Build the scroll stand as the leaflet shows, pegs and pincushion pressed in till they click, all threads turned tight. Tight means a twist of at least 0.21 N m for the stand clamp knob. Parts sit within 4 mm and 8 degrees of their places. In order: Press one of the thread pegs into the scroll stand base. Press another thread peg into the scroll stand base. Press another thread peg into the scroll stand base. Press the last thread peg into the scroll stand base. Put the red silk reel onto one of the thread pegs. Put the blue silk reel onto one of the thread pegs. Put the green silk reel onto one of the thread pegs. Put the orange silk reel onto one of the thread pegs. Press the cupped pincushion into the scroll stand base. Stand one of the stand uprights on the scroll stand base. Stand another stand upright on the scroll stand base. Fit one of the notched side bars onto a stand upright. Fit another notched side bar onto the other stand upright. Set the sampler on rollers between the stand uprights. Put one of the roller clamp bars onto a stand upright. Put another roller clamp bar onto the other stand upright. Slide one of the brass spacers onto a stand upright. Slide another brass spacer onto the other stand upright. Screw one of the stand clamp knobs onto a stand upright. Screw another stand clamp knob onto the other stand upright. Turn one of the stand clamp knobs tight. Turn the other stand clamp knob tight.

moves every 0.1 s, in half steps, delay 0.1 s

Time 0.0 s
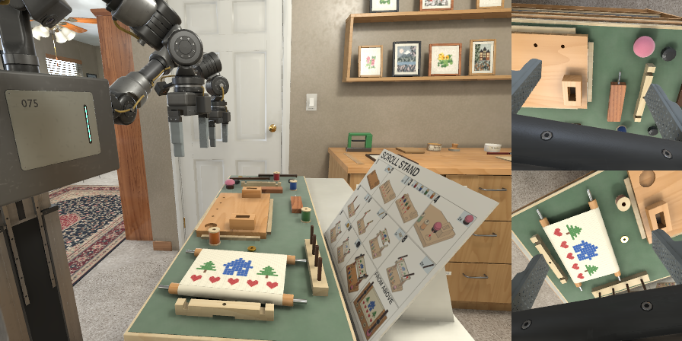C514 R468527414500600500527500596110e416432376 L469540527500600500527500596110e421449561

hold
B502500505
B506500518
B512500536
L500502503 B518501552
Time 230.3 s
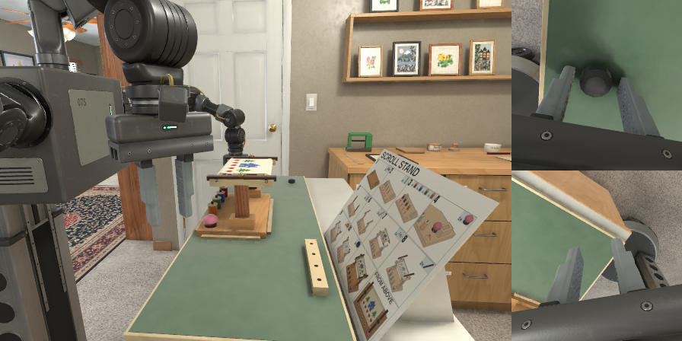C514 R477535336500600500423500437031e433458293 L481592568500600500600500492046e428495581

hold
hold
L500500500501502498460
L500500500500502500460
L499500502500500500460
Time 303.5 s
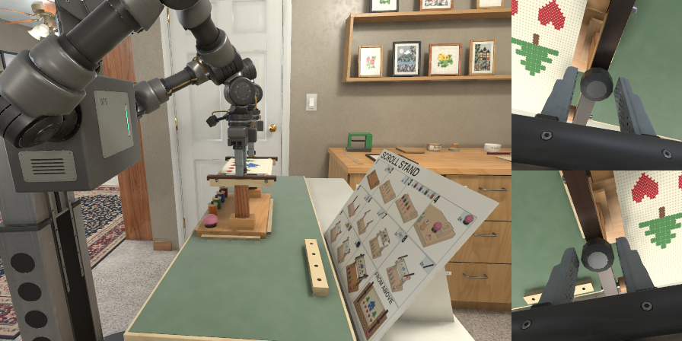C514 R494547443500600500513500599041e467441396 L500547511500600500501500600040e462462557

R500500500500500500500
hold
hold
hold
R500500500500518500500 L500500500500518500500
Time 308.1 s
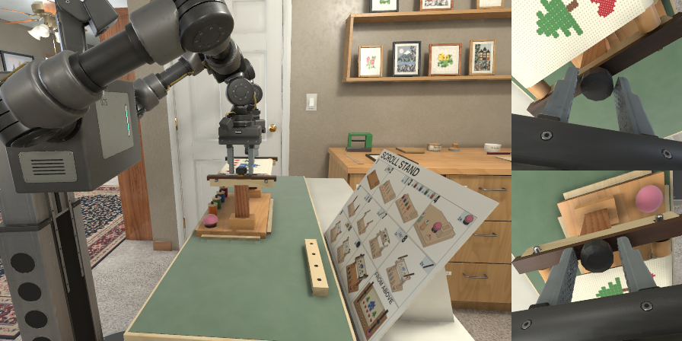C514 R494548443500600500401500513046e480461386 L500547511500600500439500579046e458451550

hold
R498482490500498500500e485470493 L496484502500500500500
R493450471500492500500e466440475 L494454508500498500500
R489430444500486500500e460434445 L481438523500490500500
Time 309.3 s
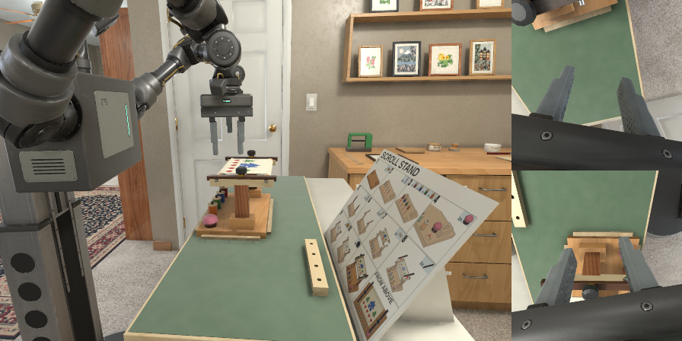C514 R488527410500600500401500483046e462444354 L483528534501600500416501555046e436445574

R501496490 L481490529502488501500
R503498500499498502500 L490494518
R503500500
hold
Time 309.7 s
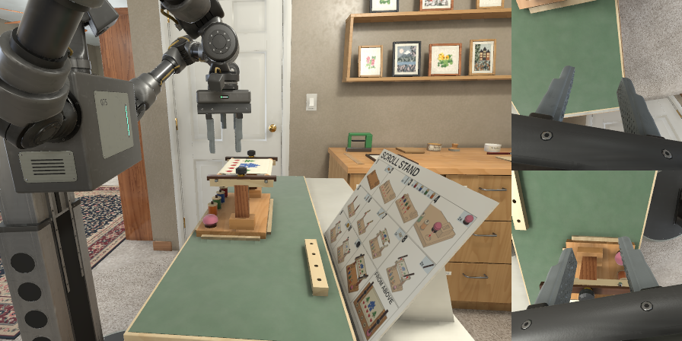C514 R488526406500600500402500480046e458442352 L478526541500600500412500547046e429445578

hold
hold
hold
hold
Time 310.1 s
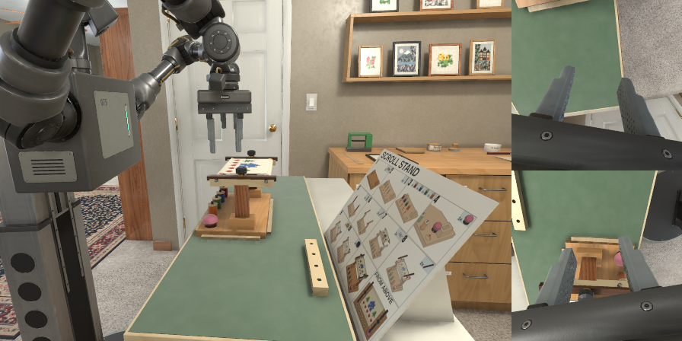C514 R488526406500600500402500480046e459442352 L478526541500600501412500547046e429445578

hold
hold
hold
hold
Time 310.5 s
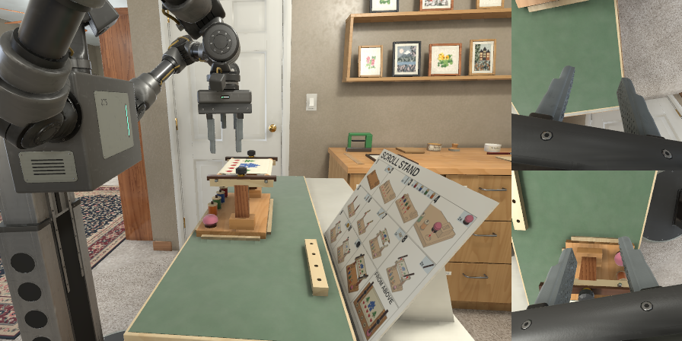C514 R488526406500600500402500480046e459442352 L478526541500600501412500547046e429445578

hold
hold
hold
hold
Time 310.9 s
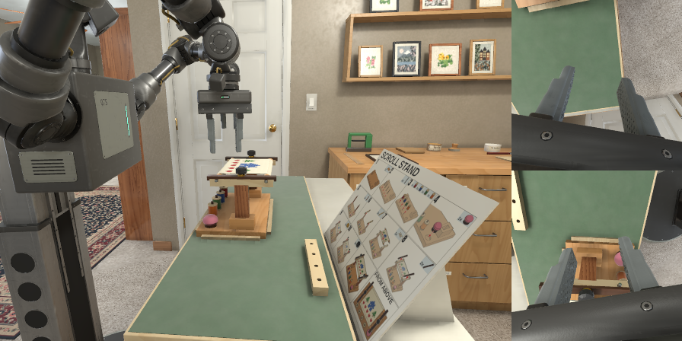C514 R488526406500600500402500480046e459442352 L478526541500600501412500547046e429445578

done
